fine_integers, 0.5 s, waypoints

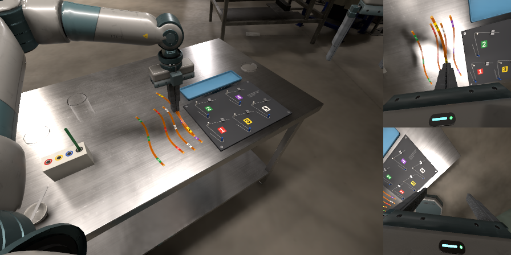R 777 -264 1143, 0 0 -100, 0 -100 0, 128. L 592 243 966, 0 0 -100, 70 -71 0, 1. Camera 131 26 1428, 63 21 -75, 32 -95 0
77678,-26372,114281,31400,-26,-24,12800,59177,24305,96630,-29064,-11909,53,144

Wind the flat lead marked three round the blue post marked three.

77716,-26433,114246,31409,-22,-13,12800,65761,11269,97194,-27770,-14507,24,447
